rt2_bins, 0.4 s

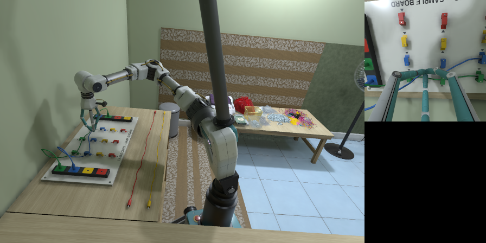R 642 -396 52, -1 -8 -100, 73 68 -6, 0, tips 0 -5 200, 5 3 201, -7 5 201. Base. Camera 466 718 732, -25 -83 -49, -97 24 8

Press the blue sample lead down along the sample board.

0 128 127 109 136 126 114 247 128 128 128 128 128 128 128 128 128 128 128 128
